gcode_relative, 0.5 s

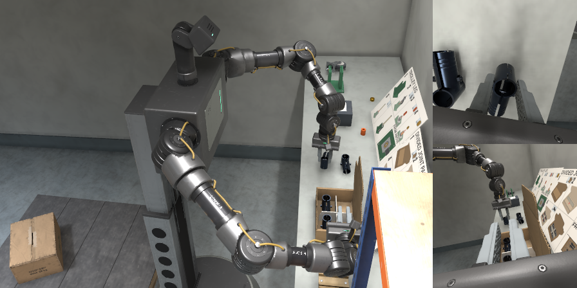R 589 -155 249, -8 100 0, 100 8 0, 14. L 507 335 50, 0 0 -100, -100 9 0, 32. Base. Camera 529 -1276 1394, -24 75 -62, 97 24 -7

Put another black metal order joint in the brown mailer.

T2 G91 G1 X-10.9 Y-55.0 Z69.2 A1.2 B-0.9 C-24.1 S0.0
